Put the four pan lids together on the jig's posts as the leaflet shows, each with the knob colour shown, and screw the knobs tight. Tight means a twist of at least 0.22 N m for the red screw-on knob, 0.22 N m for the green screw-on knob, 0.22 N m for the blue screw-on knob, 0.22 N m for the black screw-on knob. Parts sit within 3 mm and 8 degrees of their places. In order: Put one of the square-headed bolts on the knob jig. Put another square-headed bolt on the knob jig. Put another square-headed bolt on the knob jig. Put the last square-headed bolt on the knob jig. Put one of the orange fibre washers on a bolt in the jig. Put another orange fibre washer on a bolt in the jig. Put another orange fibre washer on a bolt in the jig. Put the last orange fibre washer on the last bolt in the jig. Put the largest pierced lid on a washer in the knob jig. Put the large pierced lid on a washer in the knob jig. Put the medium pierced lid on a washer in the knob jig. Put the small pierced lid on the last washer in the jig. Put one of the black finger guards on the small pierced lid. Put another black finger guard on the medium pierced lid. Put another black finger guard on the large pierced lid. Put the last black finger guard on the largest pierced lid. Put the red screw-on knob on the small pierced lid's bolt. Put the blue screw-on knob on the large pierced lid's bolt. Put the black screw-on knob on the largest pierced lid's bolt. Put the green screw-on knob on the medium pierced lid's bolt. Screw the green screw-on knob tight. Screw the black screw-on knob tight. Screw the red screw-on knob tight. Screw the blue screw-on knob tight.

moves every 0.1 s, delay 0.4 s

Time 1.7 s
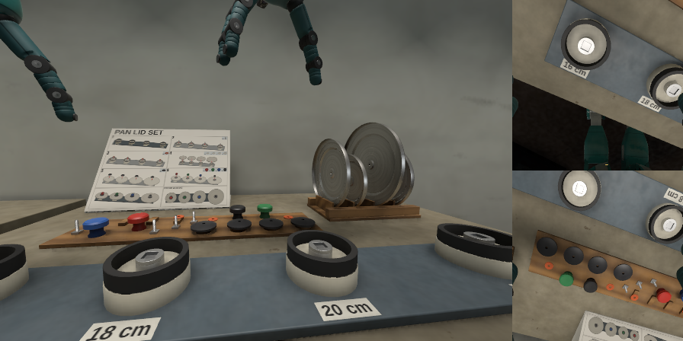C505 R508471316500600501413500450126t500425646i512574647m488574647e580429315 L425489298500600499587500549126t500575645i512426647m488426647e386443235 E470505

hold
R500497500e499503504 L500496500
R501489499e497504508 L500488499e499501502
R501480499501500501500e496500509 L501479499501500501500e500499503
R501474499e494495508 L500474499e503491502
R501470498501500500500e493491506 L501468499501500501500e505484500
R501474499e494488502 L501473499e506482498
R500479499500500500500e497488500 L500480500e506483497
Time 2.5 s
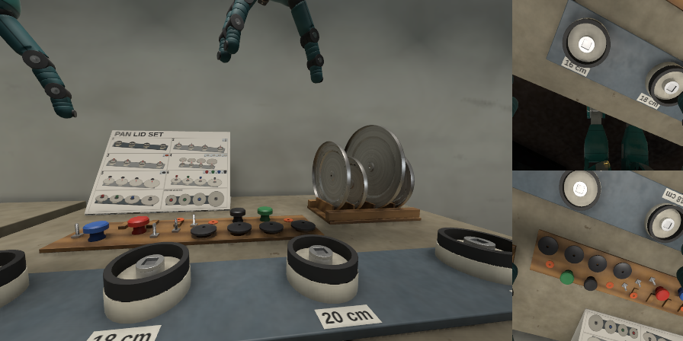C505 R508471315500600501413500450126t500425646i512574647m488574647e580433316 L426488297500600500587500549126t500575645i512426647m488426647e386445235 E470505

R500481500e497489499 L500482500e507484496
R499482501e496489498 L500482500e509483495
R499488502499500500500e497492497 L499488501499500499500e510485494
R498498503498500499500e495502500 L498500502e508494497
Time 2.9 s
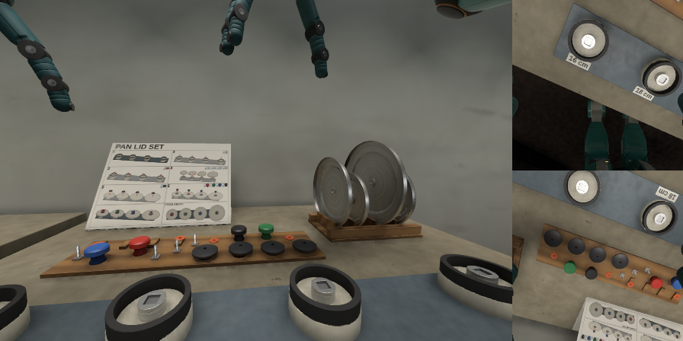C505 R509470313499600502413500450126t500425646i512574647m488574647e578441317 L427486295499600501587501549126t500575645i512426647m488426647e389450234 E470505

R499504503e494509503 L499507502499500499500e503503501
R499505502499500499500
L499499501500500500500
hold
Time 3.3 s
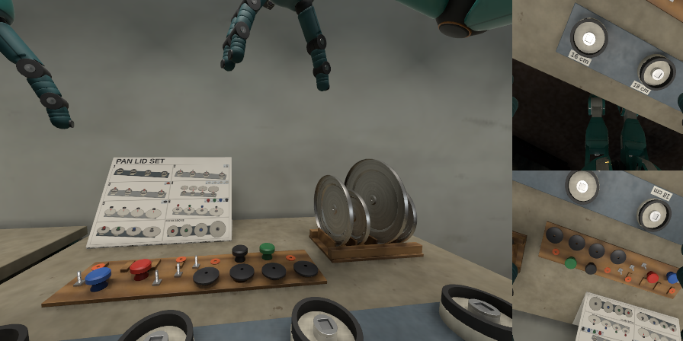C505 R510476312499600502413500450126t500425646i512574647m488574647e577449315 L427493295499600500587500549126t500575645i512426647m488426647e394456231 E470505

hold
B500499498
B501494492
B502488483
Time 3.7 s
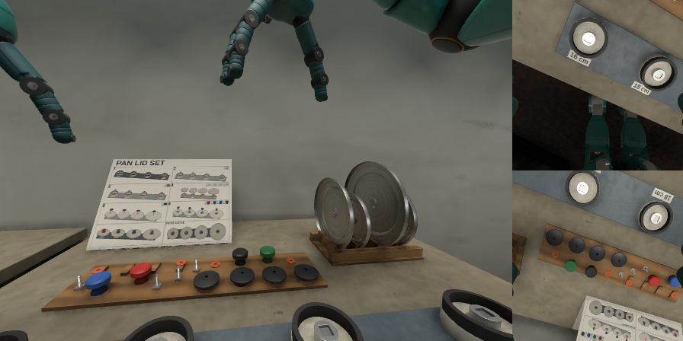C505 R509478313500600500413500450126t500425646i512574647m488574647e576453316 L427495295500600499587500549126t500575645i512426647m488426647e394458231 E470505

L503499501 B503482474
B504477467
B505472461
B505469456
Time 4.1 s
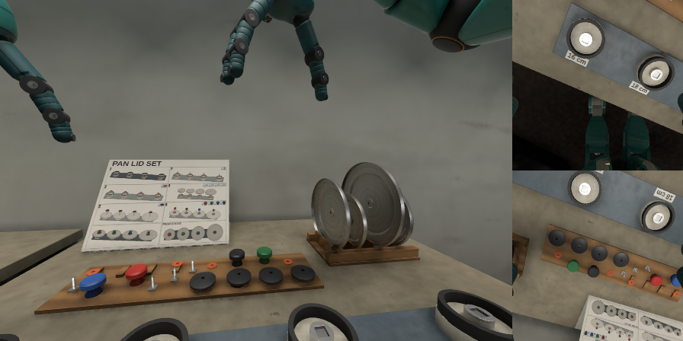C505 R509478313500600500413501450126t500425646i512574647m488574647e575452316 L427495295501600500587500549126t500575645i512426647m488426647e394458230 E470505

B505467453
B505465451
B505465450
B505466452
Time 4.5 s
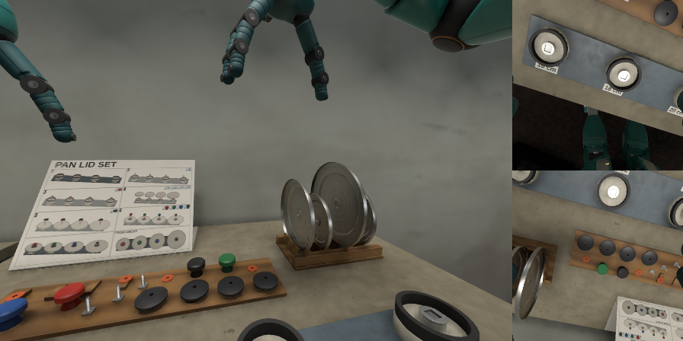C505 R509478313500600500413500450126t500425646i512574647m488574647e573452316 L427495295500600499587500549126t500575645i512426647m488426647e393458228 E470505

B505468455
B504472460
B503476466
B503481473
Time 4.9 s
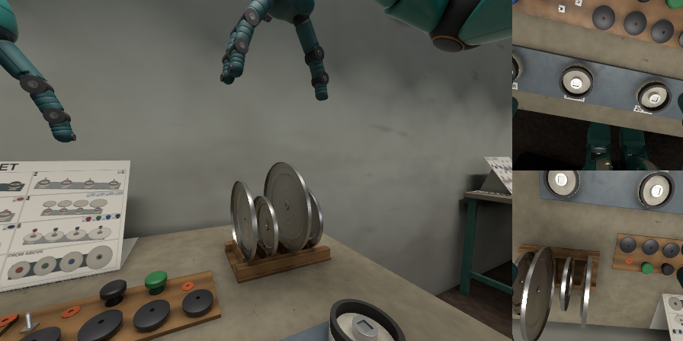C505 R509478313500600500413500450126t500425646i512574647m488574647e572452316 L427495295500600499587500549126t500575645i512426647m488426647e392458227 E470505

B502487481
B501493489
hold
hold
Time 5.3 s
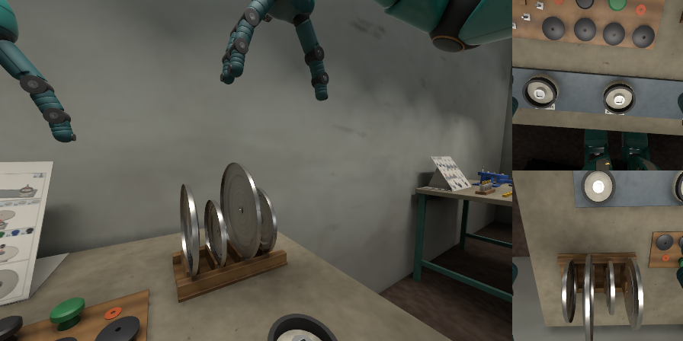C505 R509478313500600500413500450126t500425646i512574647m488574647e574452316 L427495295500600499587500549126t500575645i512426647m488426647e393458229 E470505

hold
hold
hold
hold
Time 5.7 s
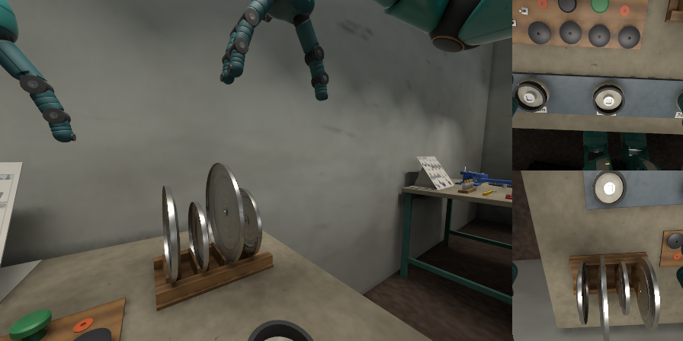C505 R509478313500600500413500450126t500425646i512574647m488574647e576452316 L427495295500600499587500549126t500575645i512426647m488426647e394458231 E470505

hold
E501501
E515508
E543522
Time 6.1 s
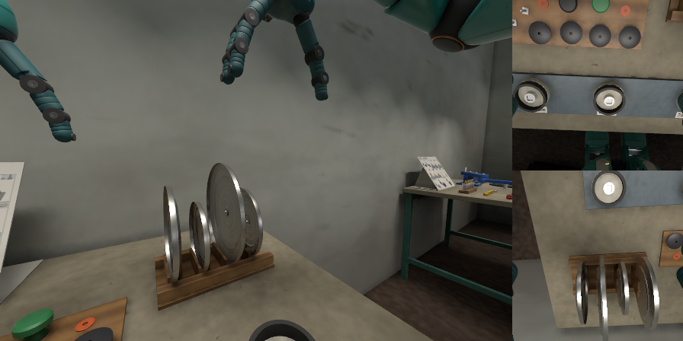C505 R509478313500600500413500450126t500425646i512574647m488574647e576452316 L427495295500600499587500549126t500575645i512426647m488426647e394458231 E470505

E578539
E607553
E624562
E626563
E611555
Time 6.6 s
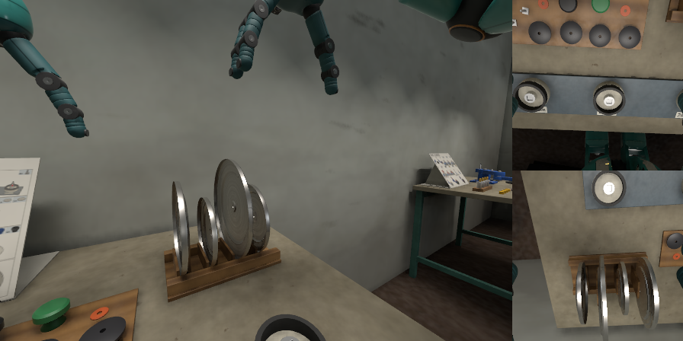C507 R515477312500600500410500456126t500425646i512574647m488574647e581451311 L431494299500600499590500544126t500575645i512426647m488426647e395457237 E473507

E582540
hold
hold
hold
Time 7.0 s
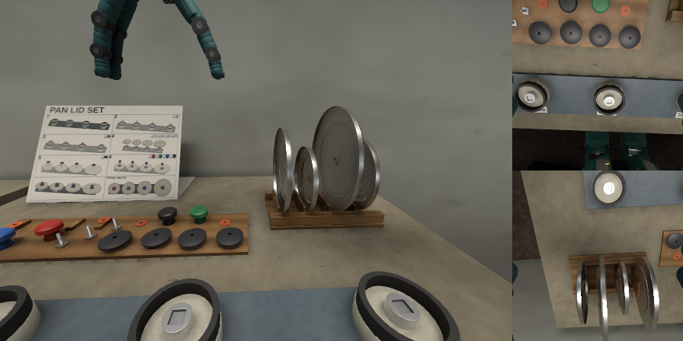C521 R554471293500600500400500504126t500425646i512574647m488574647e612445261 L475488322500600499600500495126t500575645i512426647m488426647e413451285 E502521

hold
hold
hold
hold
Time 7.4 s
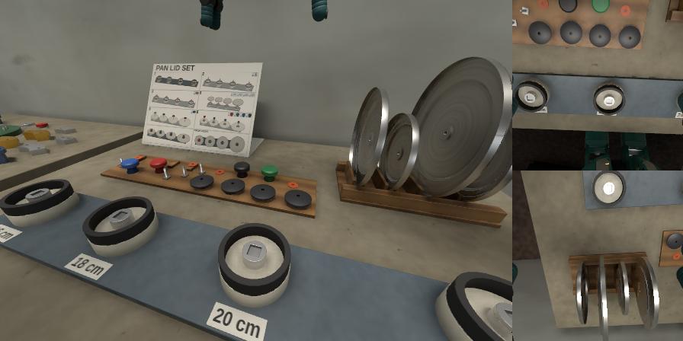C529 R571467276500600500405500531126t500425646i512574647m488574647e618442229 L503485325500600500595500468126t500575645i512426647m488426647e433447307 E518529

R504500497t500506500i500494500m500494500 L496502503500499500500t500493500i500507500m500507500
R509500493t500512500i500488500m500488500e505495486 L490505506500498500500t500488500i500512500m500512500e490497498
R516500487e509490473 L482511511500496500500t500488500i500512500m500512500e481496497
R523499481t500510499i500490499m500490499e511487462 L474517516500494500500t500490500i500511500m500511500e476502498
R529501476t500507500i500489500m500489500e512490456 L470524518500493500500t500493500i500511500m500511500
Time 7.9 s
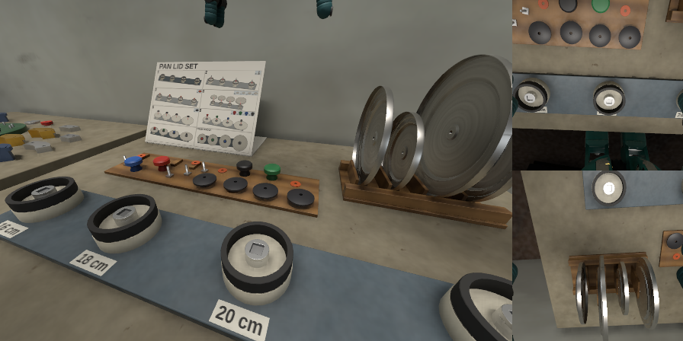C529 R571467275500600500405500532126t500425646i512574647m488574647e618442228 L503485325500600500595500468126t500575645i512426647m488426647e434447307 E518529

R532499474t500506500i500489500m500489500e511495456 L470525519500493500500t500495500i500511500m500511500
R534499473t500505500i500490500m500490500e510501457 L469526519500493500500t500495500i500509500m500509500
R534502473t500506500i500496500m500496500e508504458 L469529519500492500500t500494500i500504500m500504500
R534500473t500507500i500497500m500497500 L469526519501493500500t500492500i500503500m500503500
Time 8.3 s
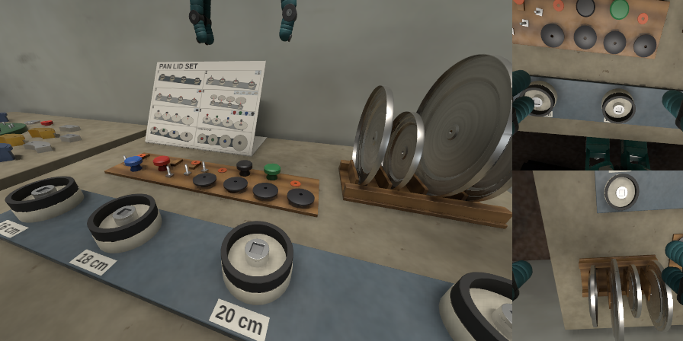C529 R580467269500600500405500532104t500439646i512560647m488560647e621438217 L494491331499600499597500474103t500561646i512441647m488441647e427447307 E518529

R533500473t500499500i500497500m500497500 L469527519501493500500t500501500i500503500m500503500
R533505474t500508501i500489500m500489500 L470527519500493500500t500492501i500511500m500511500
R533509474500499500500t500503500i500499500m500499500 L469526520500493500500t500497500i500501500m500501500
R530515476t500509500i500495500m500495500 L470526519500493500500t500491500i500505500m500505500
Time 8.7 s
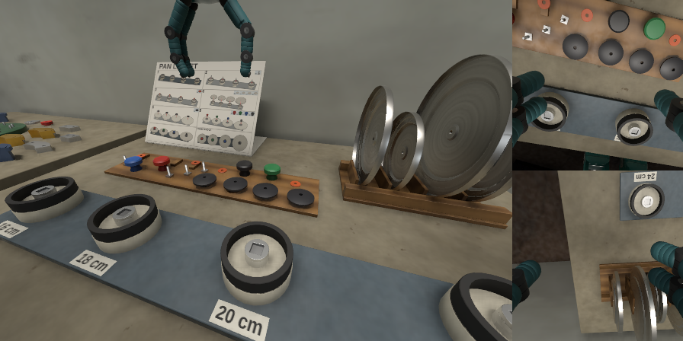C529 R594468256500600500405500532087t500446646i512550647m488550647e625438197 L481503340500600499599500486087t500554646i512450647m488450647e416452305 E518529

R525518480t500500499i500505500m500505500 L473523517501493500500t500500499i500495500m500495500
R519515486 L480517512501495500500
R512509491i500504500m500504500 L487510508500497500500
R505504496 L494505504
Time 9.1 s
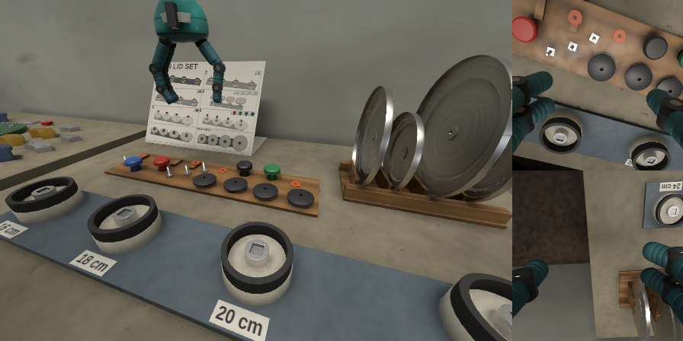C529 R609471244499600500405499531076t500451646i512544647m488544647e625439179 L467515348500600499600500496075t500548646i512456647m488456647e408458303 E518529

R501502499
L500500500
hold
Lt500495500i500503500m500503500
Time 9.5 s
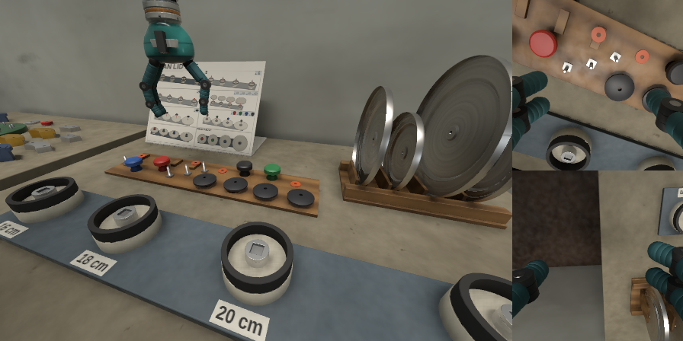C529 R616476238500600500405500531079t500451645i512548647m488548647e623440168 L459521353500600499600500503079t500549646i512452647m488452647e405461302 E518529

L499500500500499500500t500487500i500511500m500511500
L498500499500497500500
L497500498500494500500t500491500i500511500m500511500
L495500497500492500500t500489500i500512500m500512500
L493500497500489500500t500488500i500512500m500512500
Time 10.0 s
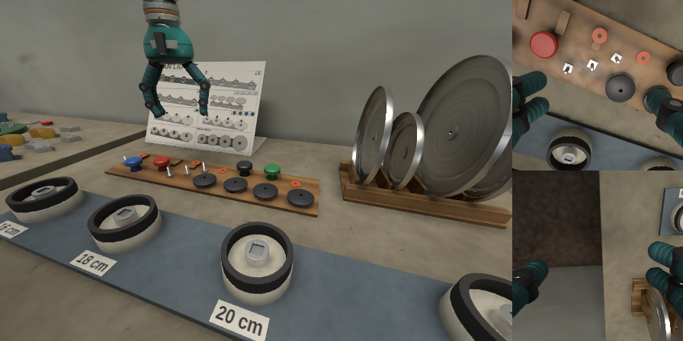C529 R616476238500600500405500531080t500451645i512548647m488548647e623440168 L459521353500600500600500503079t500548646i512452647m488452647e405461302 E518529

L492500496500487500500t500488500i500513500m500513500
L491502496500487500500t500489500i500513500m500513500
L491505496500487500500t500493498i500506498m500506498
L491510496500487500500t500497500i500503500m500503500
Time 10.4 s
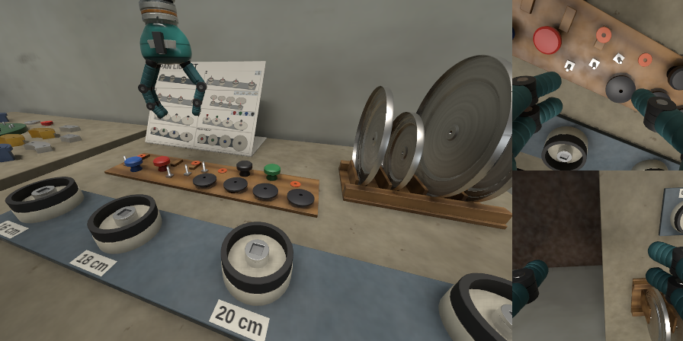C529 R616476238500600500405500531080t500451645i512548647m488548647e623440168 L458521353500600500599500511053t500535646i512465647m488465647e403461301 E518529

L492516496500487500500t500494498i500505498m500505498
L492523496500487500500t500487495i500511497m500511497
L491526496500487500500t500499500i500501500m500501500
L491527496500487500500t500494498i500504499m500504499
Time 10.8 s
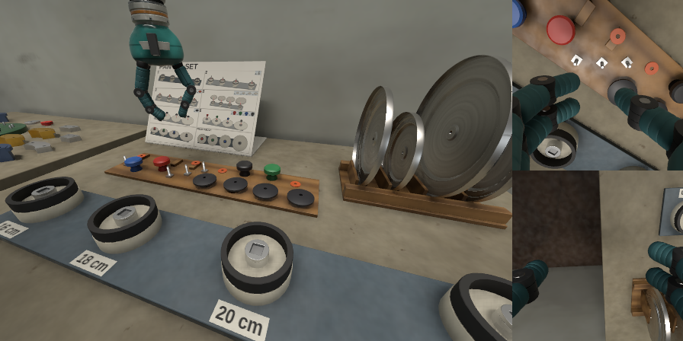C529 R616476238500600500405500531080t500451645i512548647m488548647e623440168 L454522351500600500595500530025t500521646i512479647m488479647e399461299 E518529

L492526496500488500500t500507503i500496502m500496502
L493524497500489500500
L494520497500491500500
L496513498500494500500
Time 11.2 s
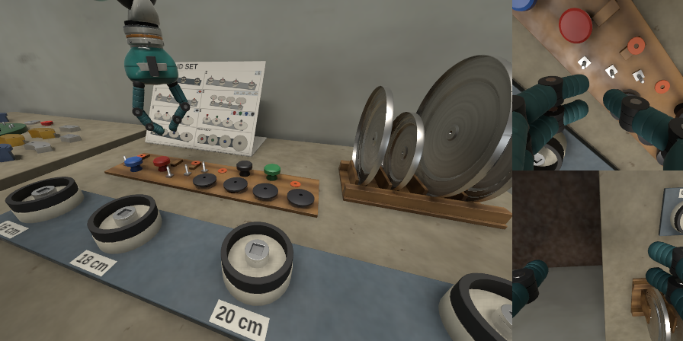C529 R616476238500600500405500531080t500451645i512548647m488548647e623440168 L450532349500600500587500549009t500512642i512486645m488486645e396464298 E518529

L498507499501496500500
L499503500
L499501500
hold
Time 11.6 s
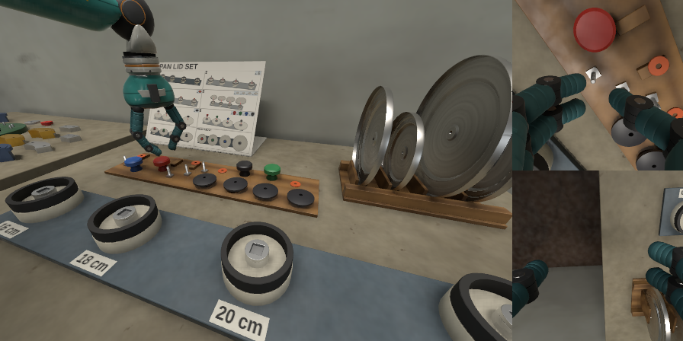C529 R616476238500600500405500531080t500451645i512548647m488548647e623440168 L447542347500600500578500563019t500518645i512483646m488483646e394468297 E518529

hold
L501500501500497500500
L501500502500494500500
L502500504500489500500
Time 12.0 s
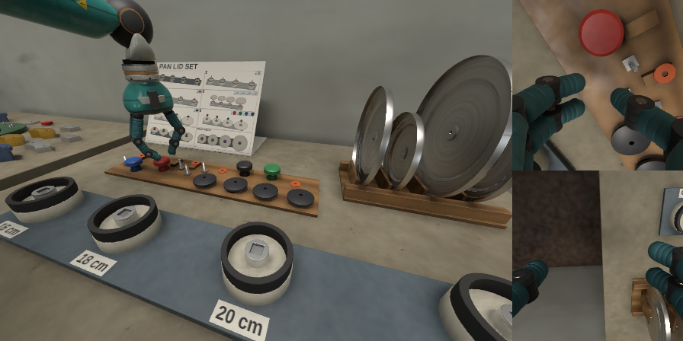C529 R616476238500600500405500531080t500451645i512548647m488548647e623440168 L446544347500600501576500566020t500519645i512482646m488482646e394469296 E518529

L502500506500485500500
L502500507500483500500
L503500507500482500500e507498505
L503500507500481500500
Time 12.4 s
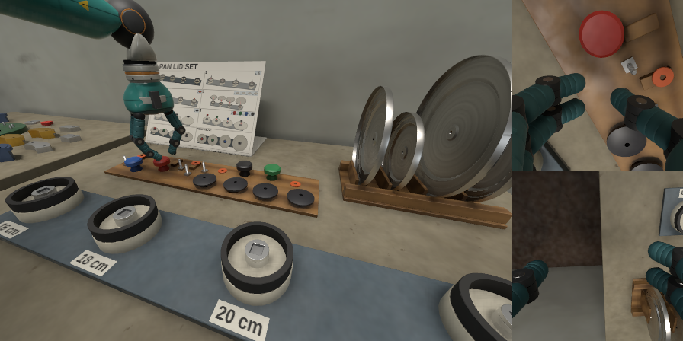C529 R616476238500600500405500531080t500451645i512548647m488548647e623440168 L447544348500600501571500571020t500519645i512482646m488482646e394469297 E518529

L503500507500481500500
L503499507500482500500
L502499507500482500500
L503500507500482500500
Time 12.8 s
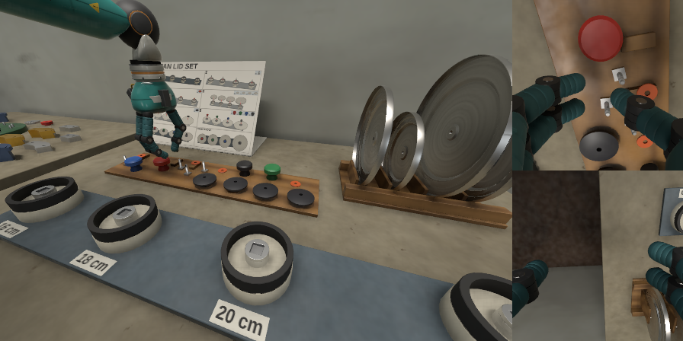C529 R616476239500600500405500531080t500451645i512548647m488548647e623440168 L448544351500600500550500587020t500519645i512482646m488482646e397469298 E518529

L503501507500483500500
L502501505500488500500
L501501503500493500500
L500500501500496500500
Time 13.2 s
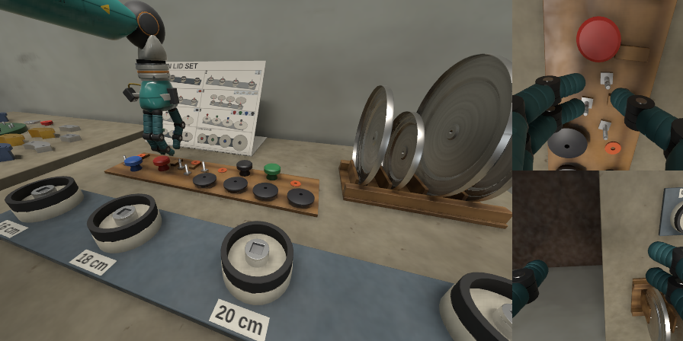C529 R616476238500600500405500531080t500451645i512548647m488548647e623440168 L449544354499600500523500597020t500519645i512482646m488482646e399469300 E518529

hold
L500500500
hold
L500501500
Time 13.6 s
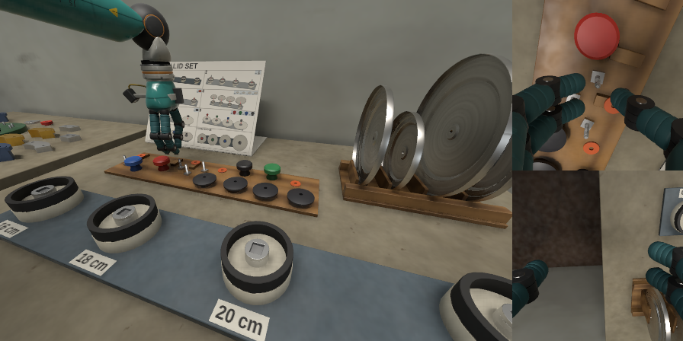C529 R616476238500600500405500531080t500451645i512548647m488548647e623440168 L450544356499600500507501600020t500519645i512482646m488482646e402470301 E518529

L500504500
L500508500
L500516500
L500521501
L500520500
L500514500
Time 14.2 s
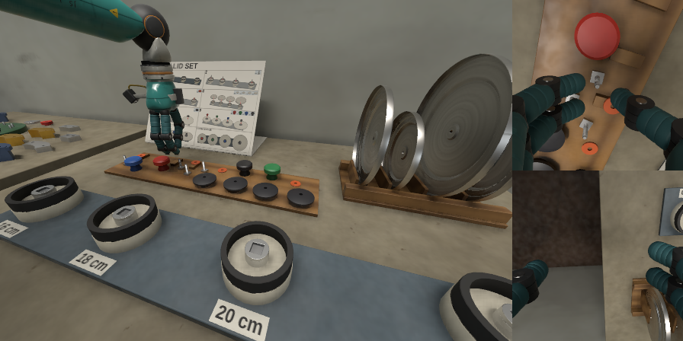C529 R616476238500600500405500531080t500451645i512548647m488548647e623440168 L450545356499600500507501600020t500519645i512482646m488482646e402470301 E518529

L499506500
L500502500
hold
hold
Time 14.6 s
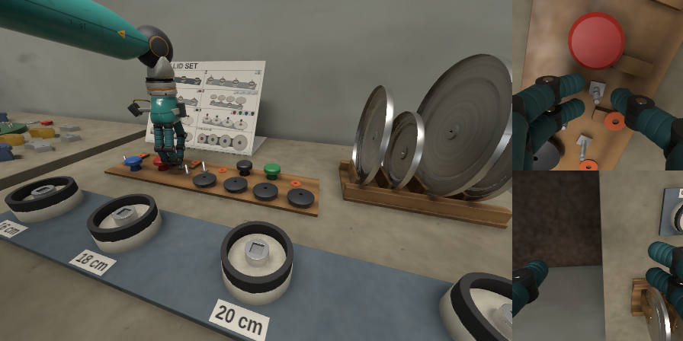C529 R616476239500600500405500531080t500451645i512548647m488548647e623440168 L450552356499600499507501600020t500519645i512482646m488482646e403474302 E518529

Lt500499500i500498500m500501500
Lt500495498m500503499
Li500498500
Lt500495498i500498500m500503499
Lt500496499m500503499
Lt500496499m500503499
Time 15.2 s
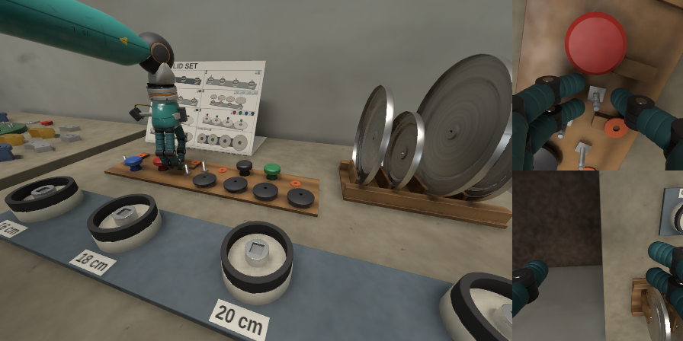C529 R616476238500600500405500531080t500451645i512548647m488548647e623440168 L450554356499600500507501600020t500519645i512482646m488482646e403475302 E518529

Lm500503499
Lt500497499m500503499
Lt500497499m500503499
Lt500497499m500503499
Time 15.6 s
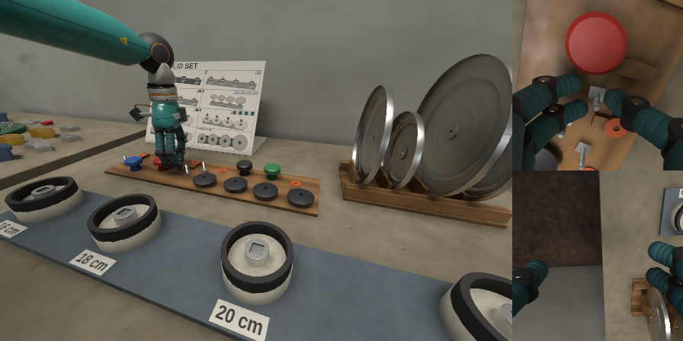C529 R616476238500600500405500531080t500451645i512548647m488548647e623440168 L450554356499600500507501600014t500514643i512480647m488485645e403475302 E518529

Lt500497499m500503499
Lt500497499m500503499
Lt500497499m500503499
hold
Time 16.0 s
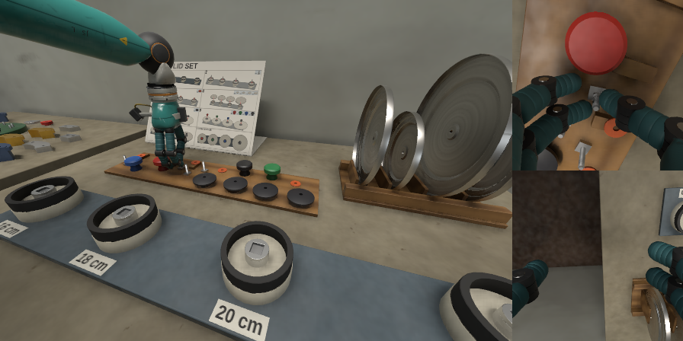C529 R616476238500600500405500531080t500451645i512548647m488548647e623440168 L450554356499600500507501600008t500509642i512479647m488489644e403475302 E518529

L500499500m500503499
L500493500
L500484500
L498471498500501499500
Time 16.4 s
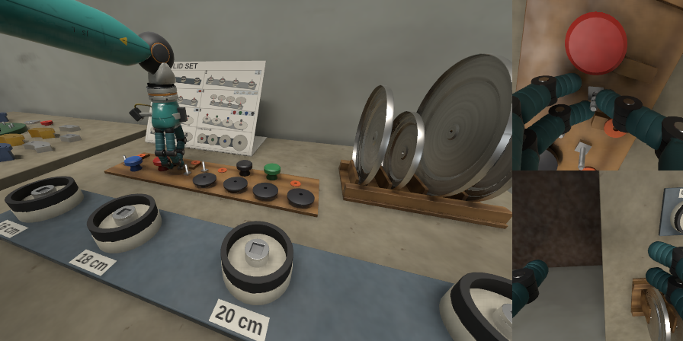C529 R616476238500600500405500531080t500451645i512548647m488548647e623440168 L450554356499600500507501600005t500507641i512479647m488491644e403475302 E518529

L494461495
L485462488499503500500
L475468479498505500500
L466481472498507500500
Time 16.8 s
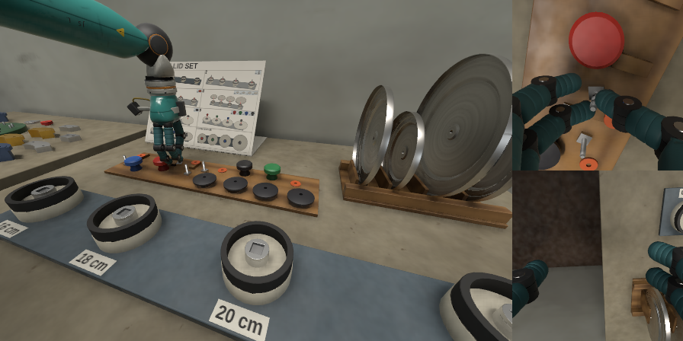C529 R616476238500600500405500531080t500451645i512548647m488548647e623440168 L450549356499600499507501600004t500507641i512479647m488491644e403473301 E518529

L461492467497508500500
L459498467497508500500
L459500467497508500500
L459500466497508500500
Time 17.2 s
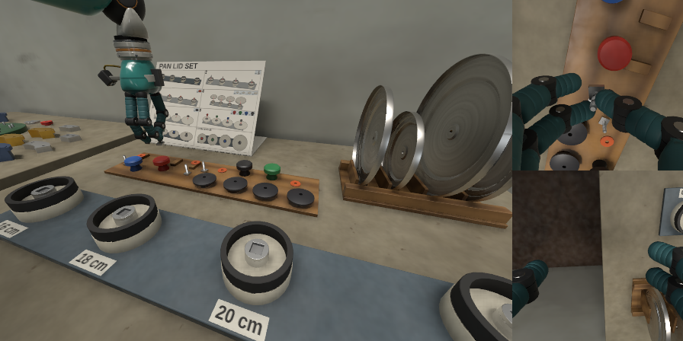C529 R616476238500600500405500531080t500451645i512548647m488548647e623440168 L441534349500600499513501599004t500507641i512479647m488491644e394465296 E518529

L460500466497507500500
L460503467497507499500
L463506470497507500500
L473507478498505500500
